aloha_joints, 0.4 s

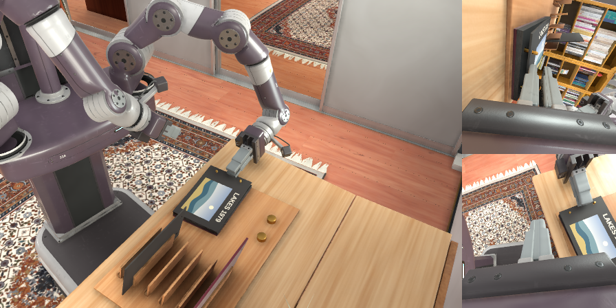R joints -32 11 17 125 91 37 39, 303 124 164, -1 71 -71, 100 2 0, 0. L joints 37 46 46 67 -121 -87 -69, 417 217 49, 15 -96 -24, 7 -23 97, 9. Torso joints 493. Base. Camera 922 -336 741, -52 56 -65, 73 69 1
[0.642, 0.802, 0.794, 1.168, -2.109, -1.516, -1.210, 0.09, -0.561, 0.196, 0.305, 2.178, 1.592, 0.654, 0.679, 0.00, 0.493, 0.000, 0.000, 0.000]

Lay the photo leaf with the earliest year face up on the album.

[0.625, 0.745, 0.822, 1.200, -2.087, -1.514, -1.302, 0.33, -0.561, 0.196, 0.306, 2.179, 1.593, 0.653, 0.678, 0.00, 0.493, 0.000, 0.000, 0.000]
